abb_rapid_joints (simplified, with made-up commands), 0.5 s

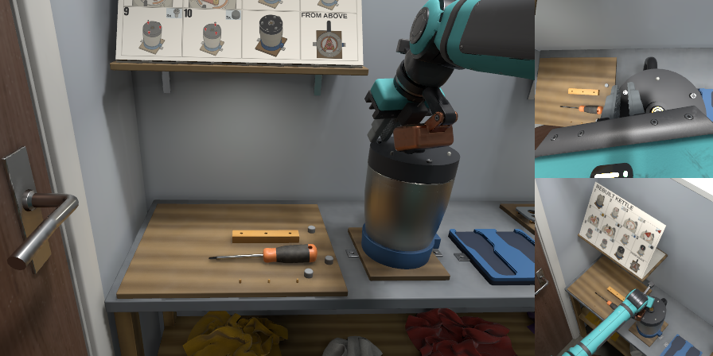R joints -15 -26 120 11 53 160, 486 148 244, 50 29 -82, 51 -86 1, 15. Base. Camera -226 185 451, 89 22 -41, 25 -97 3
MoveAbsJ [-14.8,-26.5,119.6,11.0,53.3,159.9], v10, fine, tool0;
g_MoveTo 14.6;
Set_base [0.0,0.0,0.0];

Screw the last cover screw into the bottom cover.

MoveAbsJ [-7.2,-23.6,118.0,28.2,63.3,124.7], v150, fine, tool0;
Set_base [-0.1,0.0,0.0];
